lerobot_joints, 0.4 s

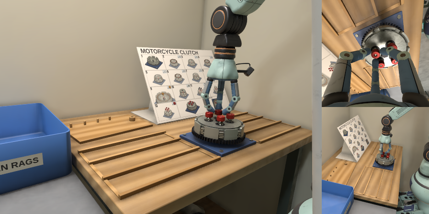R joints 0 -6 130 1 45 -137, 306 4 92, 0 1 -100, -73 68 1, 26, tips 0 -21 147, 18 10 146, -18 11 146. Torso joints 166. Base. Camera -197 486 258, 85 -47 -24, -48 -88 4
{"j1.pos": -0.4, "j2.pos": -5.6, "j3.pos": 129.6, "j4.pos": 0.7, "j5.pos": 44.9, "j6.pos": -137.0, "grip.pos": 18, "thumb_x.pos": 0.0, "thumb_y.pos": -20.8, "thumb_z.pos": 146.7, "index_x.pos": 18.4, "index_y.pos": 10.1, "index_z.pos": 146.3, "middle_x.pos": -18.2, "middle_y.pos": 10.5, "middle_z.pos": 146.3, "t1.pos": 166.1, "forward.pos": 0.0, "left.pos": 0.0, "turn_left.pos": 0.0}

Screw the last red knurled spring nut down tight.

{"j1.pos": -0.7, "j2.pos": -5.3, "j3.pos": 129.7, "j4.pos": 0.1, "j5.pos": 44.6, "j6.pos": -167.1, "grip.pos": 18, "thumb_x.pos": 0.0, "thumb_y.pos": -20.4, "thumb_z.pos": 146.7, "index_x.pos": 18.5, "index_y.pos": 10.1, "index_z.pos": 146.3, "middle_x.pos": -18.3, "middle_y.pos": 10.6, "middle_z.pos": 146.2, "t1.pos": 166.1, "forward.pos": -0.1, "left.pos": 0.0, "turn_left.pos": 0.0}
